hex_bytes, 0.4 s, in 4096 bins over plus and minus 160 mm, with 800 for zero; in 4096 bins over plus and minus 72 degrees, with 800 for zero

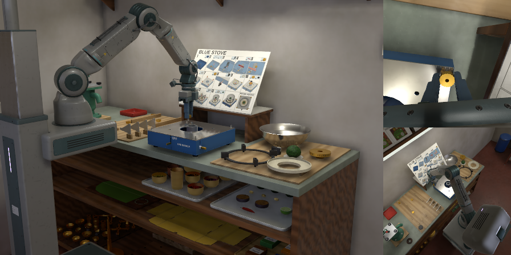R -16 408 1958, 0 100 0, 45 0 89, 25. Base. Camera 508, 0 23 97, 100 0 0

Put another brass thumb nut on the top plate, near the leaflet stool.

7FC800820800800800FFF800800800
